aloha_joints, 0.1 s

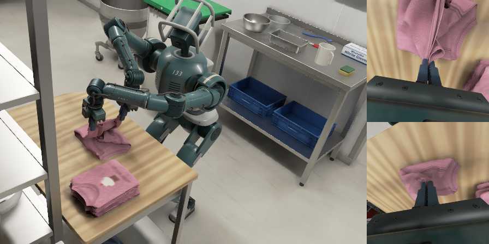R joints 130 -2 -115 89 121 -76 84, 419 48 921, 18 -13 -97, 11 99 -12, 3. L joints 104 13 -94 61 108 -89 -136, 560 35 916, 0 -15 -99, 8 99 -15, 4. Torso joints 244. Base. Camera 1242 1114 1892, -62 -53 -58, -72 68 14
[1.809, 0.218, -1.647, 1.067, 1.885, -1.553, -2.368, 0.03, 2.267, -0.042, -1.999, 1.556, 2.110, -1.320, 1.466, 0.03, 0.244, 0.000, 0.000, 0.000]

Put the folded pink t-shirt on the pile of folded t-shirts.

[1.760, 0.295, -1.626, 1.122, 1.884, -1.495, -2.393, 0.00, 2.233, -0.137, -2.021, 1.478, 2.102, -1.358, 1.477, 0.00, 0.244, 0.000, 0.000, 0.000]
